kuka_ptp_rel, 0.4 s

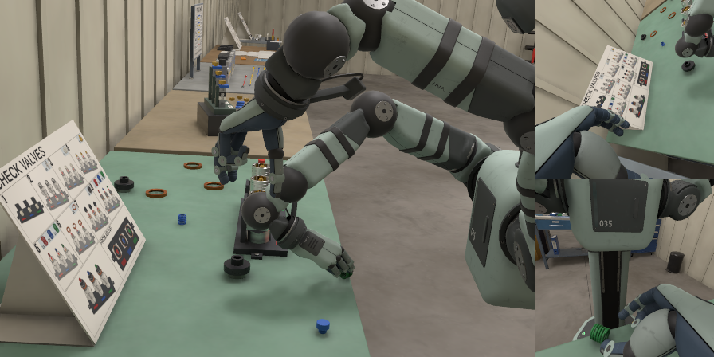R joints 120 -13 30 73 19 -100 -113, 372 -46 36, -41 -58 -71, -81 58 -1, 20, tips 12 17 104, 13 62 105, 5 36 62, -8 34 55. L joints 162 36 28 65 59 -62 -90, 504 348 315, -1 0 -100, -82 57 1, 66, tips 13 0 105, 20 -79 106, 5 -78 106, -8 -34 55. Torso joints 621. Base. Camera 409 1093 547, 10 -95 -29, -99 -12 5

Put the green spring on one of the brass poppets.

R: PTP_REL {A1 0.02, A2 0.79, A3 -1.49, A4 4.54, A5 -1.05, A6 3.74, A7 -1.18}
R: GRIP(19.9)
L: GRIP(65.9)
